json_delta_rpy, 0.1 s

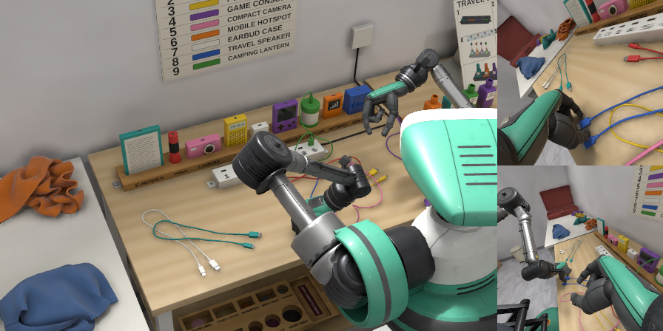R 491 -117 230, -61 42 -67, 57 82 -1, 11, tips 15 29 124, 15 65 125, 6 44 74, -10 40 66, -21 40 59. L 431 99 15, 0 0 -100, -44 -90 0, 14, tips 15 -26 124, 15 -67 126, 6 -44 74, -10 -40 66, -21 -39 60. Base. Camera -588 734 1324, 67 -31 -67, -41 -91 1

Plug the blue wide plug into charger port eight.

{"left": {"position": {"x": -0.4, "y": -0.8, "z": 1.3}, "grip": 0.10, "thumb": {"thumb_x": 0.0, "thumb_y": -2.5, "thumb_z": 0.0}, "index": {"index_x": 0.1, "index_y": 3.7, "index_z": 0.4}}}
